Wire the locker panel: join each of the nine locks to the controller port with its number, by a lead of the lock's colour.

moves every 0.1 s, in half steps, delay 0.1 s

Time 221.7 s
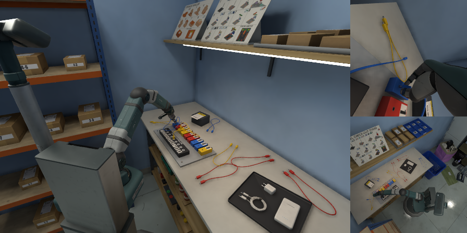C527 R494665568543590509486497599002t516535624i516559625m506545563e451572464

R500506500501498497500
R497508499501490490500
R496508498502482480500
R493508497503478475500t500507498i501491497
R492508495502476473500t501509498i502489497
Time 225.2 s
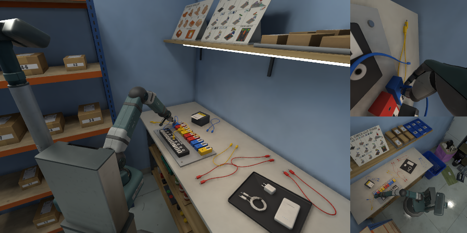C527 R492667569564573525461502592001t515536624i516558625m506545562e449571465

R494506494
R497504492
R502504492
R507504493
R508504495498502501500
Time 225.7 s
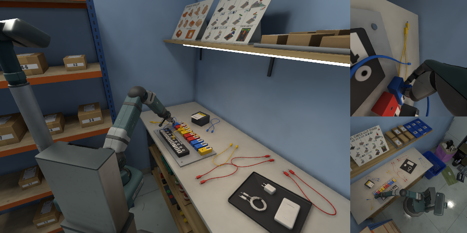C527 R492667567564573526461502592001t516536623i517559626m506545562e449570464

R510504496
R509504499
R507506503
R504506502
R501506502
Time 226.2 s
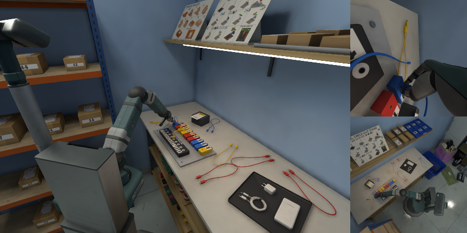C527 R493667568564573525462502592000t517537624i517559625m506545562e449571464

hold
hold
hold
R502502499500500500500
R500498500
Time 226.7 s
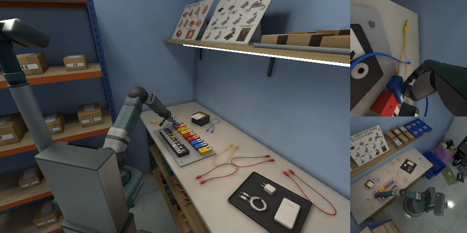C527 R493667568564573525461502592000t517537624i517559625m506545562e449571464

hold
Rt502511497i501486495
Rt501506498i500491497
Rt501504499i500493498
Rt501505498
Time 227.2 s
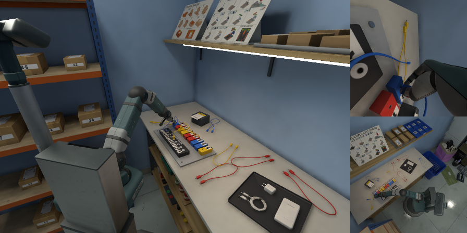C527 R493666568564573525461502592002t517535624i516558625m506545562e449570464

hold
hold
R500498500
hold
Rt500505499i501494498m500500501
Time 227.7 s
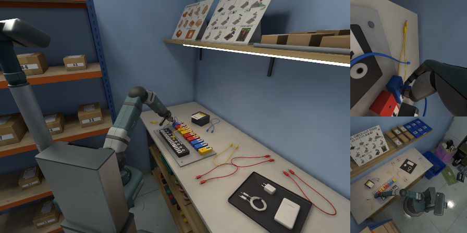C527 R492666568564573525461502592002t518535624i516558625m506545562e449570464

R498500501
Rt499505499
Ri500495498
hold
hold
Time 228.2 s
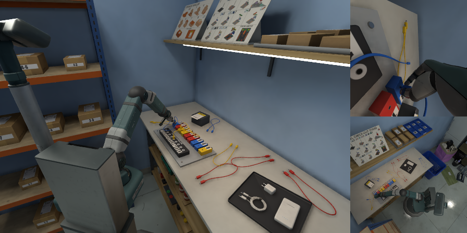C527 R492666568564573525461502592003t517534624i516558625m507545563e449570464

hold
hold
R500502500
R500504500
R500506500
R500506500
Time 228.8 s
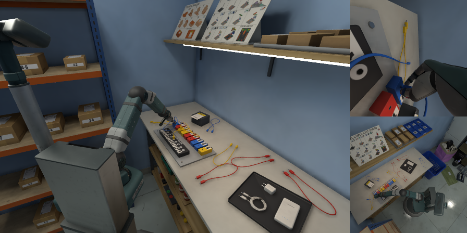C527 R492666568564573525461502592002t516534624i516558625m507545563e449570464

R500506500
Rt501507498i501493498
Rt501509497i501492498
R501504502t501510497i501491497
Rt501511497i502489497
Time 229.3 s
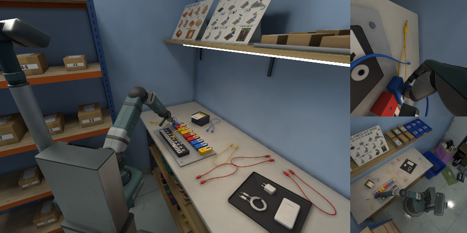C527 R492667568564573525461502592002t516535624i516558625m507545563e449571464

Rt501512496i502487496m500500499
hold
Ri502487495
R502500499
R501498497
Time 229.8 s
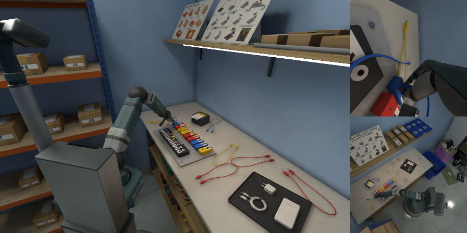C527 R492667568564573525461502592001t516536624i516558625m507545562e449571464

Rt501510497i502489497
R498498497t501506498i501494498
R499500498t501504499i501495499m500500501
R500502500i501494498
R500502500t500505499
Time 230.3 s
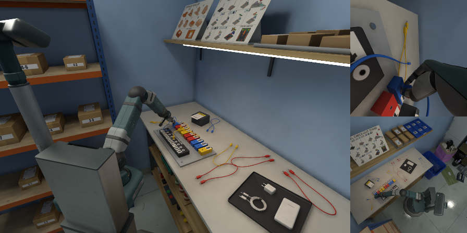C527 R492667567564573525461502592002t516535624i516559626m507545563e449570464

Rm500500501
hold
hold
R500494500
R500486500
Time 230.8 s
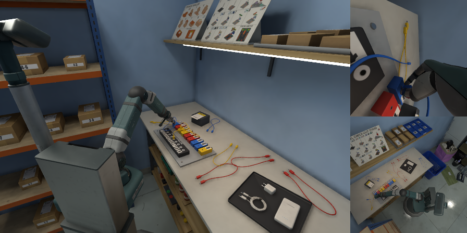C527 R492667567564573525461502592002t516534624i516558625m507545564e449570464

R500474500
R500468500
R500472500
R500480500
hold
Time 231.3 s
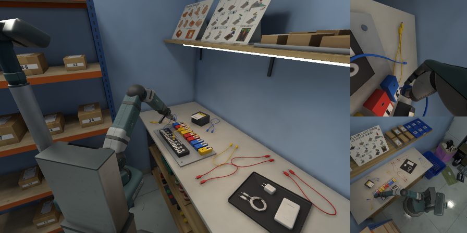C527 R492660567564573525461502592002t516534624i516558625m507545564e448567462

hold
R501500502
hold
R500498500
R499496498501502502500
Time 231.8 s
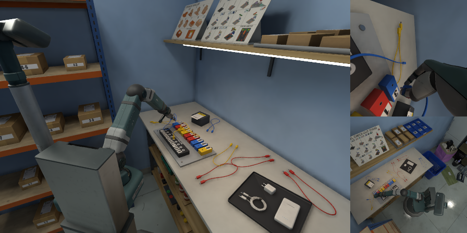C527 R492659568564573525461502592002t516534624i516558625m507545564e448567461

R497490499502504506500
R495482503506510513500t501506498
R490476504507514519500
R488474503509518522500
R486474504512520526500
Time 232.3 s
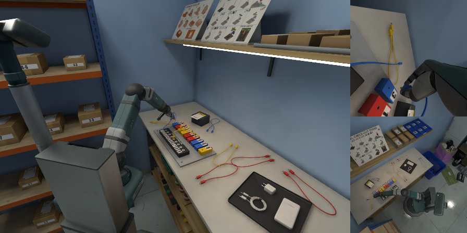C527 R490655568557579523470494595002t516535624i516558625m507545564e447565460

R484480505510520527500
R483486506510520527500
R481492507511520529500
R478496507511520529500
R478498507511520529500
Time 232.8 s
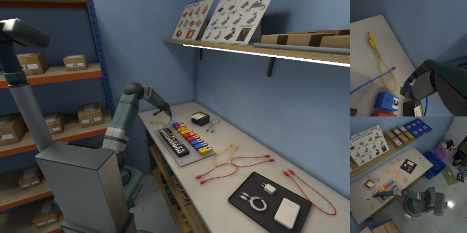C527 R485652569539589523492479597002t516535624i516558625m507545564e446563458

R480500506513520528500
R480502506513518528500
R480502506511518529500
R480502506509518530500
R479504504511518529500
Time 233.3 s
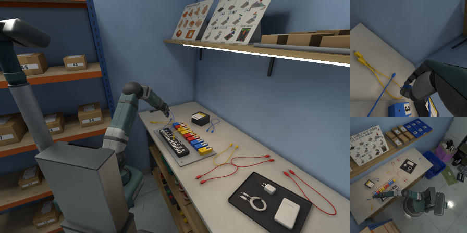C527 R478652571519594527517470594002t516535624i516558625m507545564e445563458

R479504504511518529500
R480506506511518529500
R478508507511518529500
R478508507509518530500
R479508504509518530500
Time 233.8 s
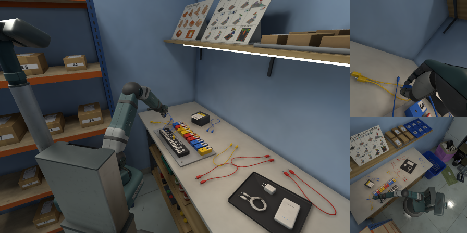C527 R473654573500594534539468586002t516535624i516558625m507545564e443563459

R481512503509518530500
R480514506511518529500
R480514506512518530500
R479514504509518530500
R479516504509518530500
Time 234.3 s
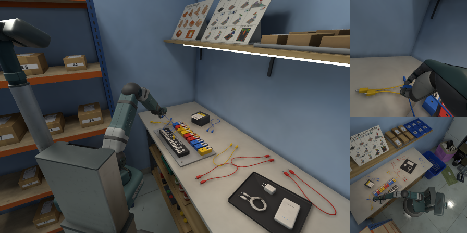C527 R466656575481587545562475575002t516535624i516558625m507545564e442565461

R479518504509518530500
R481522503508516528500
R485528502507514526500
R488536503508514524500
R489544502507514522500
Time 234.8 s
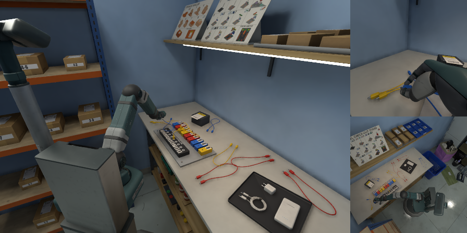C527 R460663576466575556579490561002t516535624i516558625m507545564e441568464

R493550500506512520500
R496554500506510517500
R497554499505510516500
R499542498
R500526500
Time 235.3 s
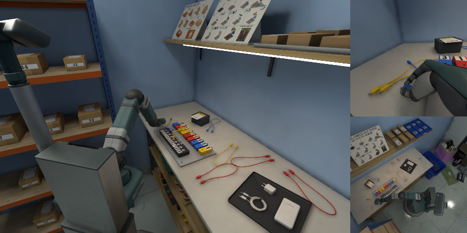C527 R458675577460566564585500553002t516535624i516558625m507545564e442576470

R500512500500500500500
hold
Rt500507498
Rt500506498m500500499
Rt500505499i500496499
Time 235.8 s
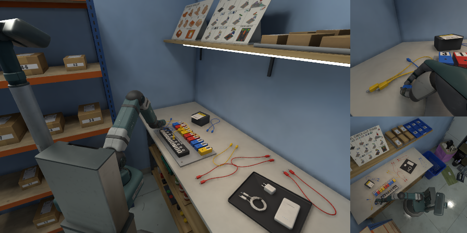C527 R458678577460566564585501552002t516535624i516558625m507545564e443578471

Rt500502500i500499500m499500500
Rt500499500i500501500m500500501
Rt500497500i500503500
Rt500495500i499505500
Rt500490500i499510500m500500502
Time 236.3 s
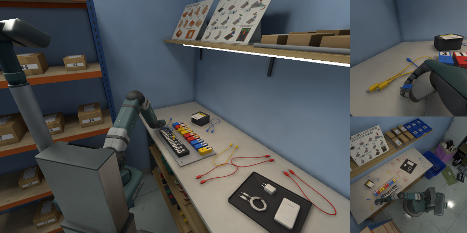C527 R458678577460566564585501552004t516533624i516560626m506545564e443578471

Rt500493500i500508500m500497505
Ri500505500m500499504
Ri500501500
Rm500500506
hold
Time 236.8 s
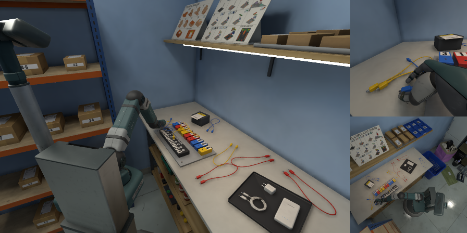C527 R458679577460566564585501552017t515525624i515569626m507544569e443578472

hold
hold
R500496500
R500490500
R500482500
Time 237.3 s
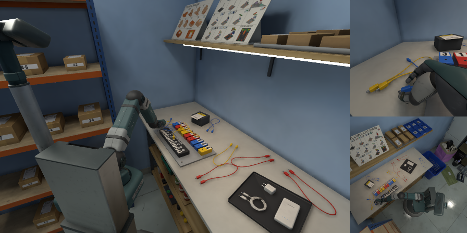C527 R458678577460566564585501552016t515525624i515569626m507543574e443578471

R502476499
R502482499
hold
hold
hold
R498500501499498498500
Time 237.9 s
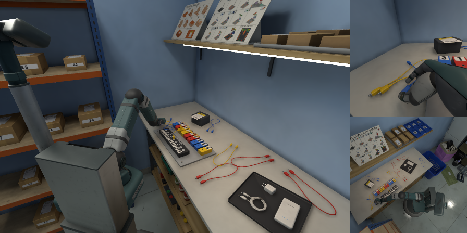C527 R458674577460566564585501552016t515525624i515569626m507543574e442575470

R498498501497496495500
R499498503494492490500
R501498502490488485500
R501496502490486480500
R499496503490486480500
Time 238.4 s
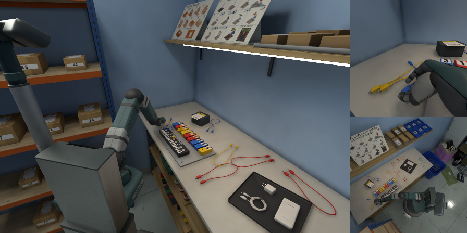C527 R458674577462571559582497557016t515525624i515569626m507543574e442575469

R499498503488486481500
R500496504488484481500
R499496503490484480500
R498496504491484482500
R498498504489484483500
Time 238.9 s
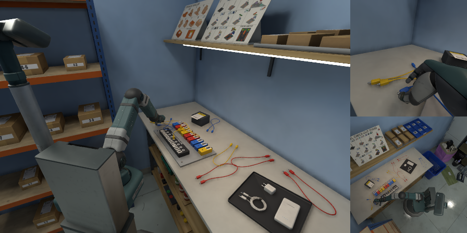C527 R458674577469583546572489569016t515525624i515569626m507543574e442574469

R499498503489484483500
R499498503489484483500
R499498503489482483500
R499498503490482480500
R499498503491482482500
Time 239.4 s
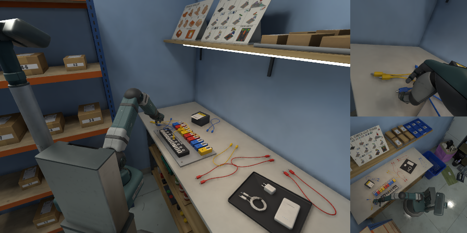C527 R458673577477592532558486580016t515525624i515569626m507543574e441574469

R498498504489482483500
R498498504489482483500
R499498503490482485500
R499498503490482485500
R498500504490482485500
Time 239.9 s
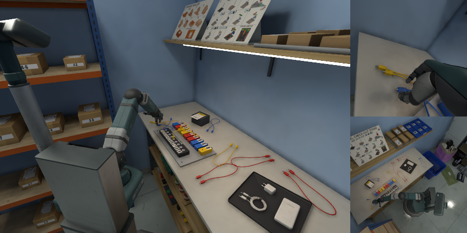C527 R458673578487597522543486589016t515525624i515569626m507543574e441575470

R498498504490480485500
R497498502490480485500
R498498501492480484500
R499498503492480484500
R498498504490480485500
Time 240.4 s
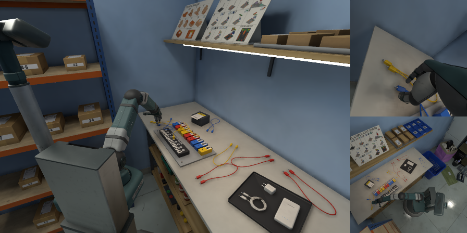C527 R458673578501599511522489597016t515525624i515569626m507543574e440577471

R497500502490480485500
R498500501490480485500
R499500503491480486500
R499500503491480486500
R498508501491482486500
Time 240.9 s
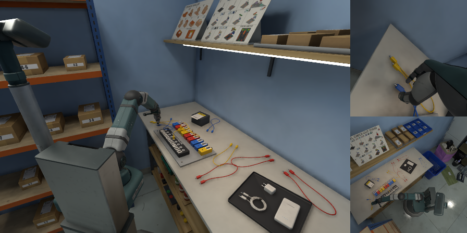C527 R458673579513599504504496600016t515525624i515569626m507543574e440578472

R498516501494484490500
R500522500496490493500
R500522500
R500514500
hold
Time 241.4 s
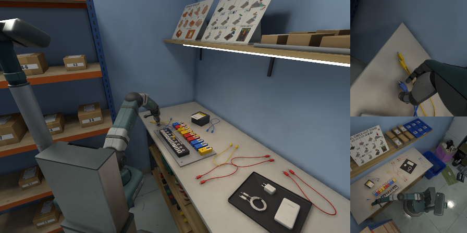C527 R459677579522598500490502599016t515525624i515569626m507543574e440582474

hold
hold
Rt500504500i500494500
hold
Rt500504500i500494500
Rt499504500i500494500
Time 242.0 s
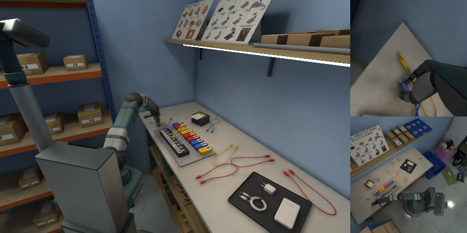C527 R459678579522598500490502599011t516528624i515564626m507543574e440582474

Ri500494500
Rt500503500i501493499
Rt500499500i500497499
Rt501505499i501493498m500500499
Rt501512497i502489496m500500497
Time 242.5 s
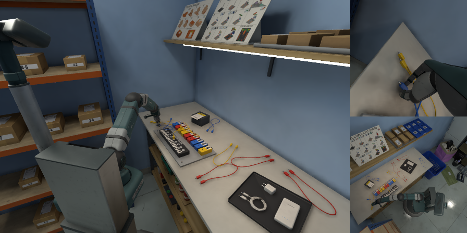C527 R459678579522598500490502599006t515529624i516559626m507543574e440582474

Rt502517495i503485495
Rt502515495m500500497
Rt502515495i502485494m500500497
Rm500500497
Rt502513496i502484494m500500497
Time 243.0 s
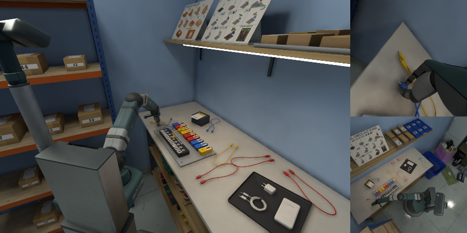C527 R459678579522598500490502599002t515533623i516557625m507543569e440582474

Rm500500497
R500500500501502502500
R500500500499504503500m500500497
R500500500500510507500
R500502500500516512500
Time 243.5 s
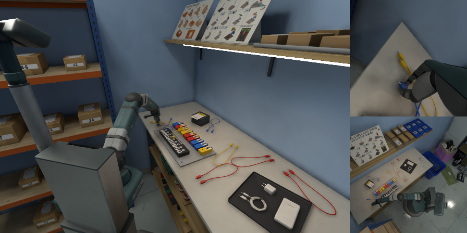C527 R458678579520598500492502600002t515533624i516557625m507543565e440582474

R500502500500520514500m500501498
R499502498499522517500
R499502498500524519500
R499500498502526518500
R500498500503524517500
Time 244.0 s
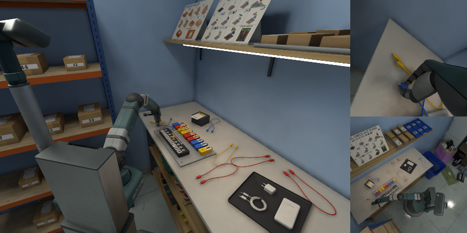C527 R458678579505600497513502599002t515533624i516556625m507544563e440583475

R499500498503524517500
R499500498503524517500
R501500497506524517500
R500502496506524517500
R498502497506524517500
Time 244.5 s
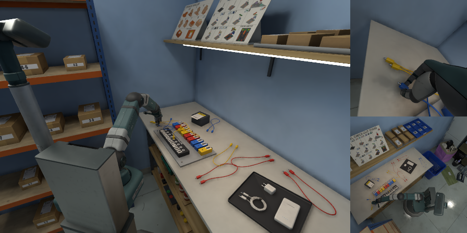C527 R457678578488599503535502594002t515533623i516556625m507544563e441582474

R498502497508524516500
R498500497508524516500
R497502495510524515500
R497502495511522517500
R497502495512522516500
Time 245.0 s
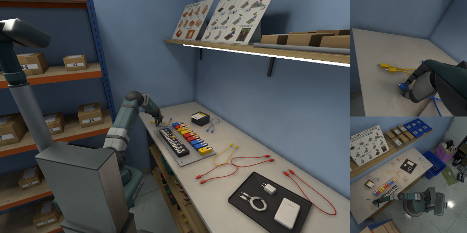C527 R456678578475596515555502583002t514534623i516556625m507544563e441579473

R498502497512522516500
R497502495513522518500t504513496i502486495
R496504493515520516500
R496504493515520516500
R497504495517518515500
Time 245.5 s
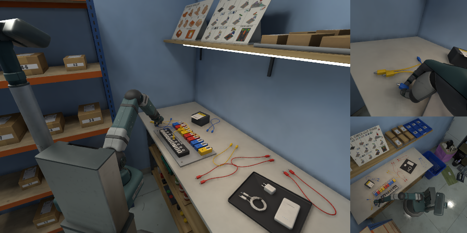C527 R454678577465588533571502571002t515534623i516556626m507544563e441577471

R498504497518518517500
R498504497520518516500
R500504496520516516500
R500504496521514515500
R500504496521514515500
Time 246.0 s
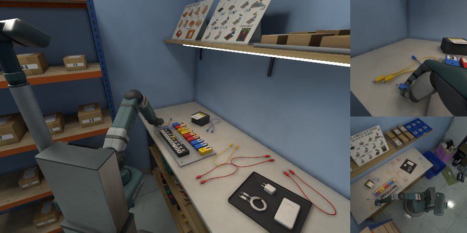C527 R454678577460574553581502559002t516534624i516556626m507544563e441576471

R500504496522514517500
R500504496524512516500
R500506496522510512500
R501504497518508510500
R501502497513506509500
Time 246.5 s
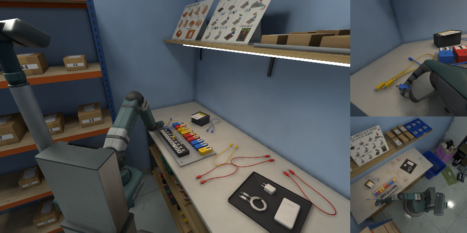C527 R454679576458557570586502550002t516534624i516556626m507544563e441579473

hold
R500500500503500501500
hold
hold
hold
